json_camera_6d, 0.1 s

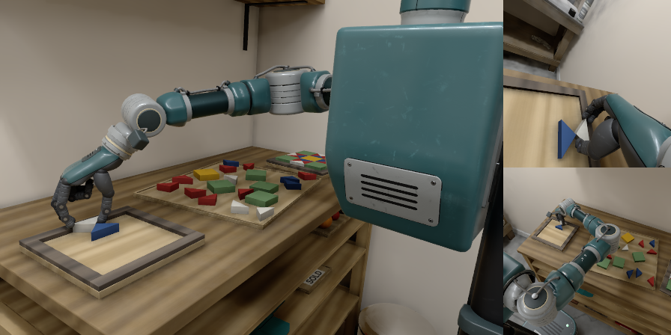R -311 95 711, -8 96 26, -93 2 -38, 38, tips 15 20 125, 24 73 125, 6 73 126, -10 40 65, -22 40 58. Base. Camera 330, 5 -96 -26
{"arm": {"position": [-0.311, 0.095, 0.711], "rotation": [0.369, 0.274, -0.888, -0.926, 0.022, -0.378], "gripper": 0.038, "thumb": [0.015, 0.020, 0.125], "index": [0.024, 0.073, 0.125], "middle": [0.006, 0.073, 0.126], "ring": [-0.010, 0.040, 0.065], "little": [-0.022, 0.040, 0.058]}, "base": [0.000, 0.000, 0.000]}

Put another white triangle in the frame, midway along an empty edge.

{"arm": {"position": [-0.307, 0.073, 0.706], "rotation": [0.369, 0.274, -0.888, -0.925, 0.022, -0.378], "gripper": 0.037, "thumb": [0.015, 0.020, 0.124], "index": [0.023, 0.073, 0.125], "middle": [0.006, 0.073, 0.126], "ring": [-0.010, 0.040, 0.066], "little": [-0.021, 0.040, 0.059]}, "base": [0.000, 0.000, 0.000]}
